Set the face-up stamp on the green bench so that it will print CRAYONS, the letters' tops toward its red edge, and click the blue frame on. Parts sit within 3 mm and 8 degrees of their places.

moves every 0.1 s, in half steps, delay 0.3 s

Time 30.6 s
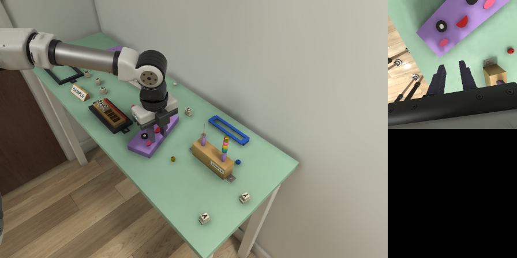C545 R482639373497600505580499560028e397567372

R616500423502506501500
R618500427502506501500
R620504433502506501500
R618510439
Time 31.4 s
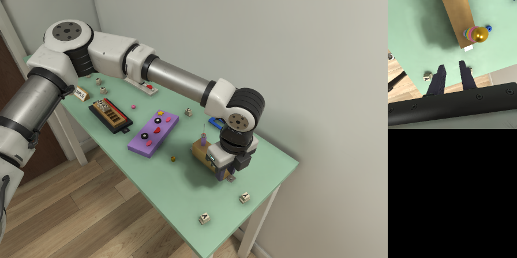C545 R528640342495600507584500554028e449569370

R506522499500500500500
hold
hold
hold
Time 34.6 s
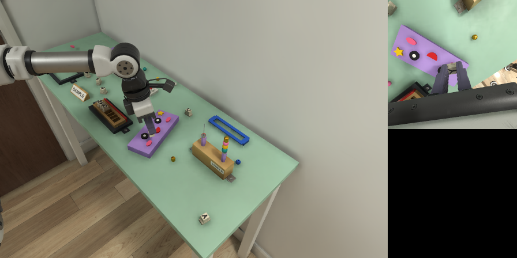C545 R464639392517598496508494401017e370581364

R394502588498582499500
R395502586497576500500
R407508575497564500500
R425516558499550502500
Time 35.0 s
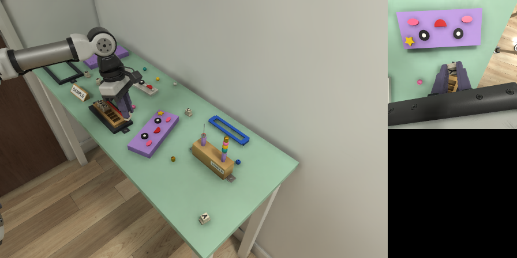C545 R446639408514598487459494409017e365585361

R453524537500534500500
R476526522500522500500
R491518508
hold
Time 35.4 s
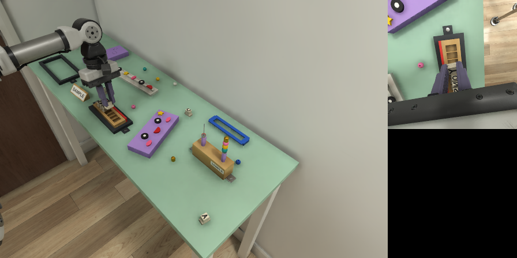C545 R430642420509598481430493429017e367587362

R500500500502500501500
hold
hold
R501512498
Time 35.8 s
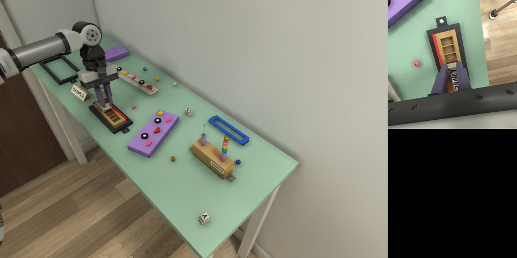C545 R429644421508598481427493433017e367588362

R501522496500502500500
R500524497
R500516500
R501512506
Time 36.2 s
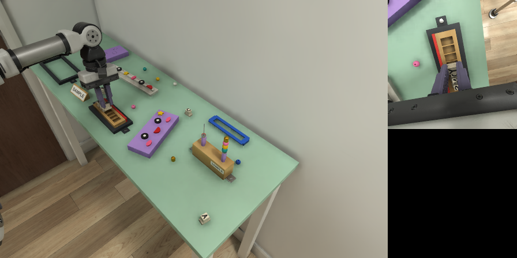C545 R429646421507598481426492433017e367589362

R501510511
R501508506510500500500
R503508500519500502500
R502510497522500502500
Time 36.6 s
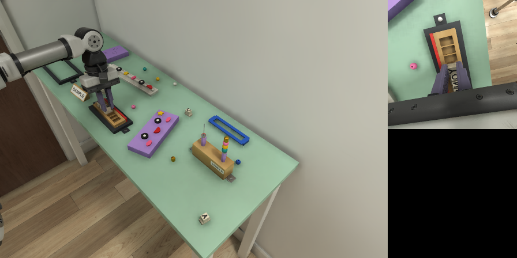C545 R429649421507598481426492433017e368590362

R501510496516500499500
R501506496508500499500e486510489
hold
hold
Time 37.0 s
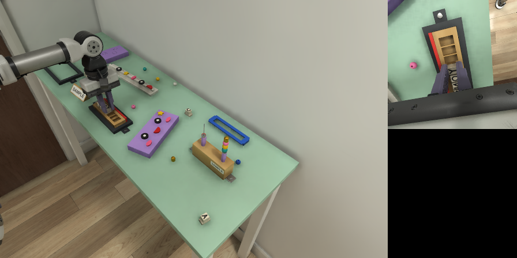C545 R429651421506599492426499433017e363590359

hold
R500502500500500500510
R500502500500500500506
hold
hold
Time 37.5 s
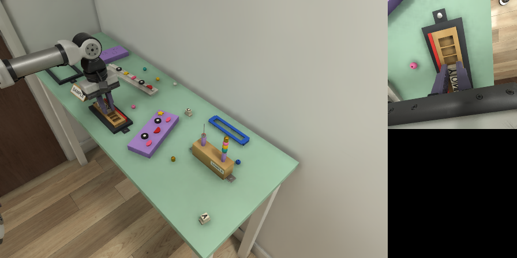C545 R429651421507600494426501433017e363591359

R500492500
R500474500499498502500
R511460489499488502500
R530456468502472501500
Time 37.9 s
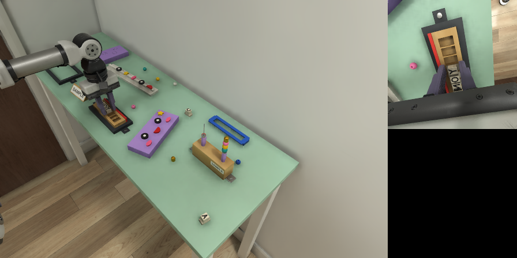C545 R429651421507600494426501433023e363591359

R551466441502454501505
R568478419502440501500
R581490406502428501500
R584498401500420503500
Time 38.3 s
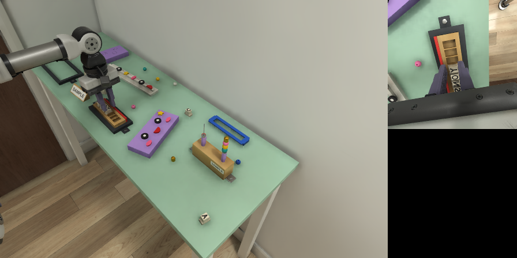C545 R433644416506600495435500424023e362587358

R582500404499416502500
R578500406499416502500
R577500408499416502500
R575500409499414502500
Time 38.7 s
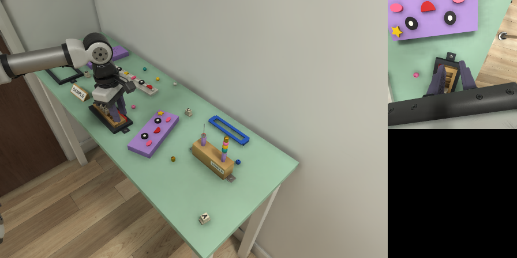C545 R449642398506600499480501402028e364583359

R573500412499414502500e555486533
R572500414499416502500
R572500414497416500500
R573500412497414500500
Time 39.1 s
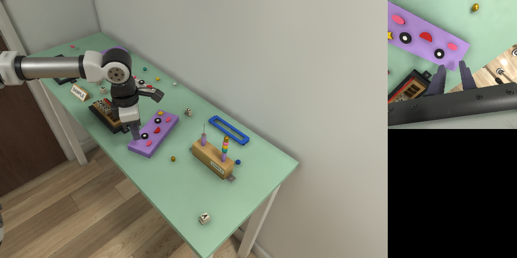C545 R464642380505600503537501407028e373579365

R573500412496414502500
R574500411496416502500
R577500408497416500500
R580500403497414500500
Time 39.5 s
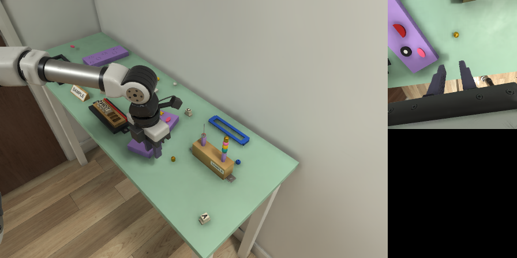C545 R478642362502600503582500442028e390576372

R582500401497416500500
R582502401497420500500
R575506409498430499500
R564514423498442499500
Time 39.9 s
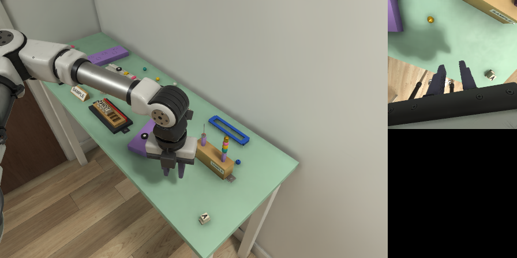C545 R494642343500600502600500496028e413573376

R547522446498458499500
R526526470498474499500
R510522487498486499500
hold
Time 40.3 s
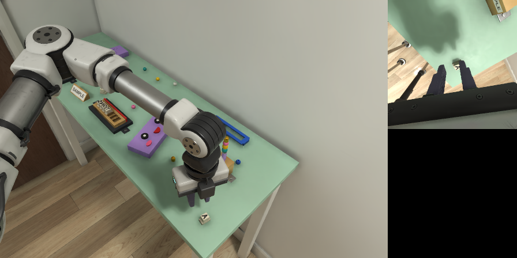C545 R509645325500600500590500543028e434572374

R501504498
R500500500
hold
R499502502
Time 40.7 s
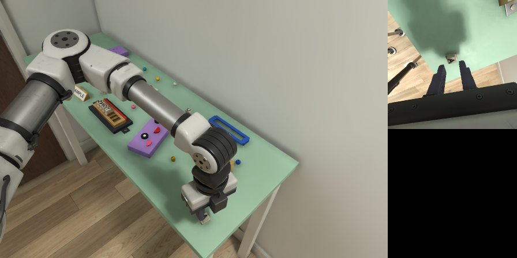C545 R510647323500600500587500548028e436573374

R499518502502496501500e503518502
R498536503502494501500e502524504
R496540502
R499532502500498500472
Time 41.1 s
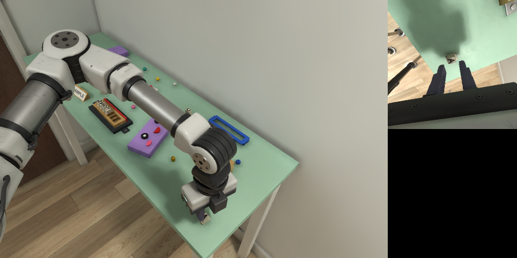C545 R510649323500600500587500549028e437574374

R498516499
R500506500
hold
R500498500
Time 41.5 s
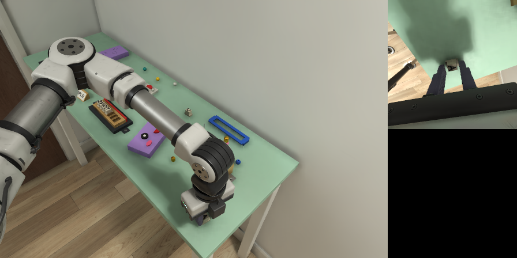C545 R510655324500600500586500551018e437578375

R500482500
R499464502
R491442511
R479432527501498498500
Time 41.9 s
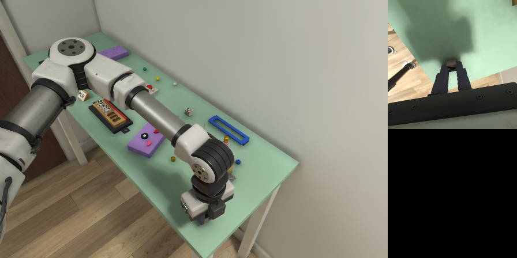C545 R510654324500600500586500551017e437577375

R456440557503496500500
R435460581503494500500
R418482599503494500500
R413494602503494500500
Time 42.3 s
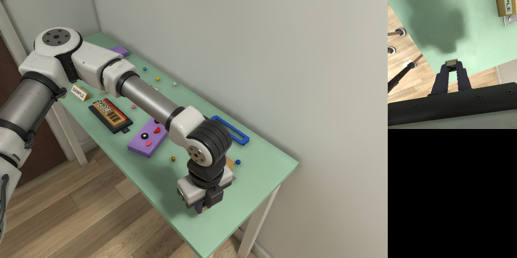C545 R505642329501600501585499552017e428571375

R412500604504494501500e374504486
R414500605506492502500e382504479
R412500607504492501500e388504471
R412500607504492501500e397500466
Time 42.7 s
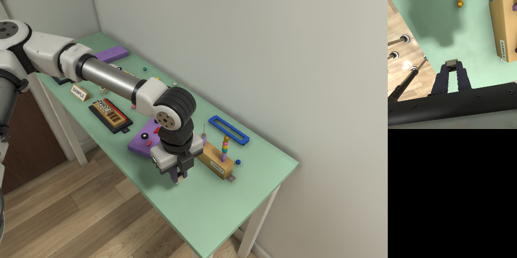C545 R489640349501600503583497556017e402569374

R414500605504492501500e404504464
R414500605507492501500
R412500607507492501500
R412500607506494502500
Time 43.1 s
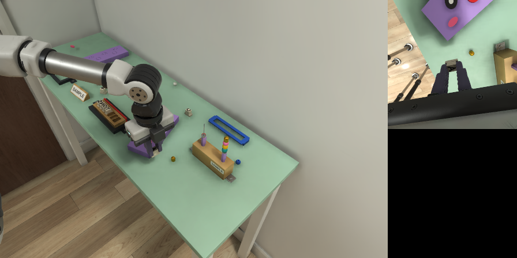C545 R471640370500600506580496560017e381570368

R414500605504494501500
R414502605504492501500
R413502602504492501500
R416504599504494501500
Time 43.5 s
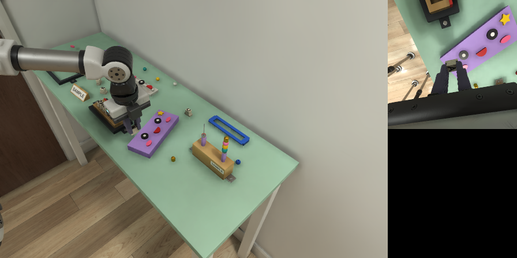C545 R454640392499600510577494563017e368571360

R428508586504496501500
R442514569504496501500
R464522543
R482524524
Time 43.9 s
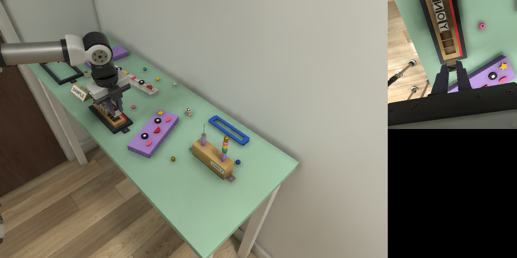C545 R437640411499599512574493567017e362573356

R494516508
R499506502
hold
hold
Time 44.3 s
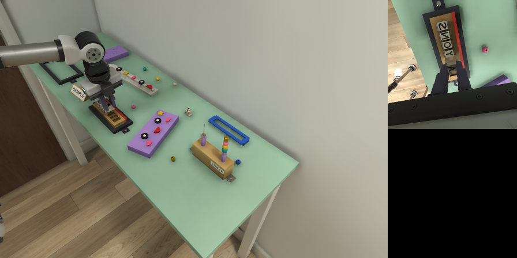C545 R432644418498599513573492567017e361575356

hold
R500512503
R499522504e500518503
R500524503e500518503
R500516500e499514502
R501510493
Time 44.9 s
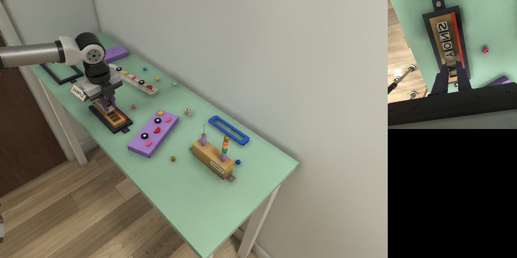C545 R432646418498599513573492567017e361577356

R499510489498500499500
R499510494491500498500
R499510502481500498500
R501510506480500497500
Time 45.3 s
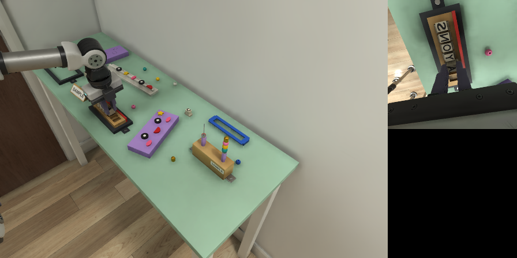C545 R432649417498599513573492567017e360579356

R501508506484500498500
hold
hold
hold
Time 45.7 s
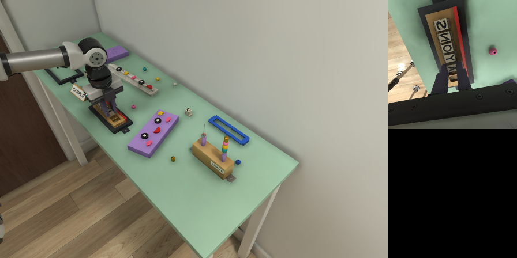C545 R432651418500600502573498568017e363581359

R500500500500500500510
R500500500500500500506
hold
hold
hold
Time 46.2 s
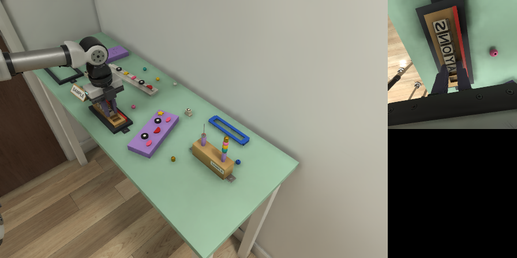C545 R432651418500600500573500568017e363581359

hold
R499490502500502500500
R499474502
R492460517500514500505
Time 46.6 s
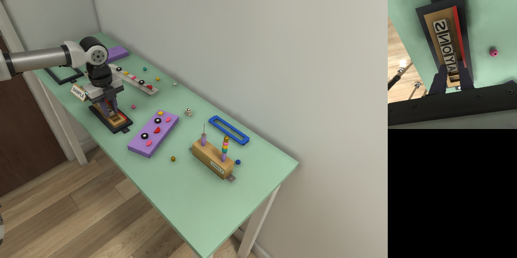C545 R432651418500600500573500568023e363581359

R481456541500532500500
R469466570500552500500
R457482591500570500500
R450494603500580500500
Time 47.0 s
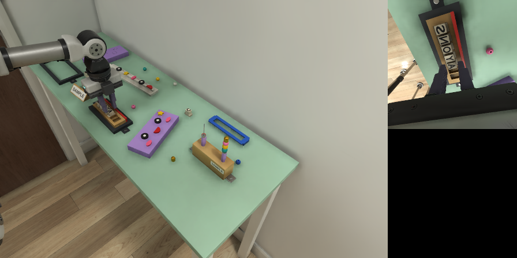C545 R430643423500600500583500556023e364579359

R450500608500584500500
R453506600502580501500
R457516591502570501500
R467524568502552501500
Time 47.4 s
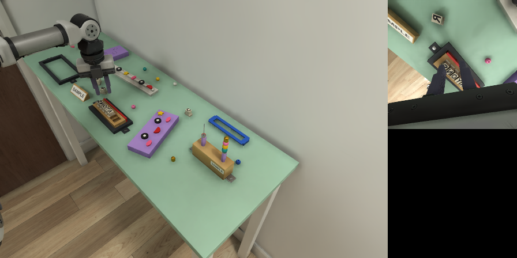C545 R422642441501600499599499513028e372581365

R480528542502532501500
R491524518502518501500
hold
hold
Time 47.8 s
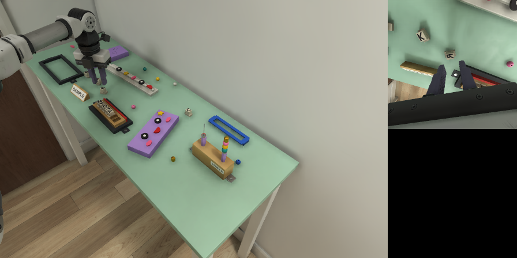C545 R415646455501600500597499475028e382585370

hold
hold
R504506505500496500500
R508514509500494500500
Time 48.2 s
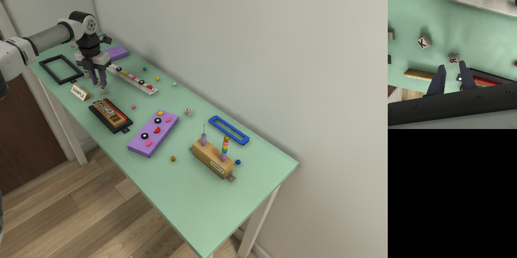C545 R415647455500600500596500472028e383586370

R509524507
R503530502
R500530500
R500526500500500500472
R500516500
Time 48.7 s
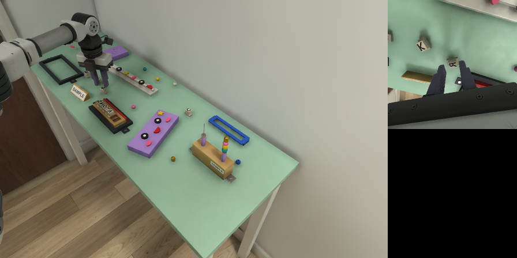C545 R416650457500600500597500475028e385588371

hold
hold
hold
hold
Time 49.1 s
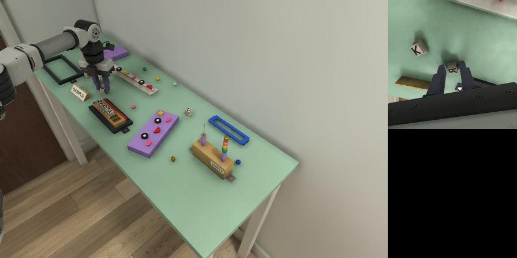C545 R416655457500600500597500475028e385590371

R500498500
R500482500
R501464498500502500500
R504448495501520498500
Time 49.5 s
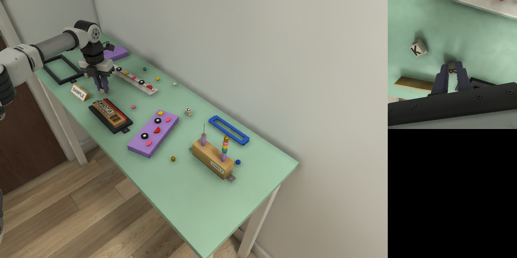C545 R416655457500600500597500475017e385590371

R508444486501542498500
R516450469501562496500
R523460454501574496500
R526474444499582494500
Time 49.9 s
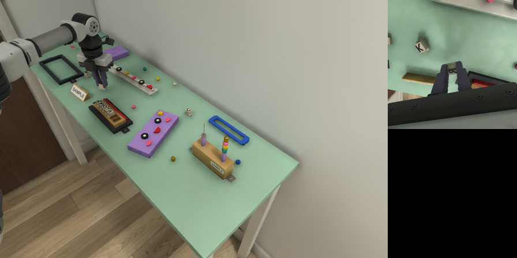C545 R417645455501600501590500457017e383585370

R528484441499584494500
R530492442498584493500
R528498444498582493500
R527500442496582495500
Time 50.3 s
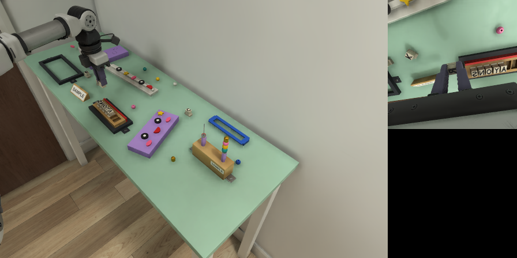C545 R421640445504600501560498420017e374582366

R527500442496584495500
R528500441496584495500
R527502440495584496500
R527504440495582496500
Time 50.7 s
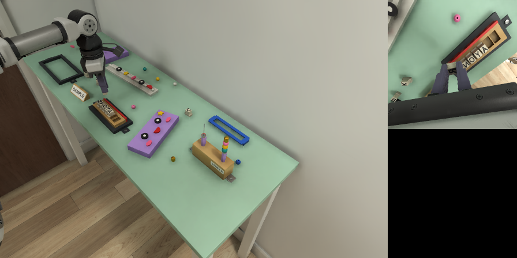C545 R427640434506600496506496400017e369583363

R527504440494578498500e494514495
R524510446494568498500
R521514453496556499500
R514516468497540498500
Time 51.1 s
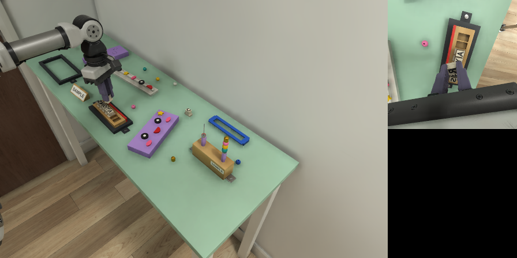C545 R432640422505599490451494413017e367584361

R506520482498524499500
R502514494
R501506498500504500500
hold
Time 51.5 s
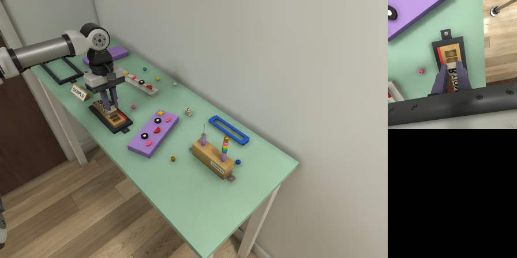C545 R435644414502599487427493432017e366587361

hold
R498512499
R500524497
R500526497
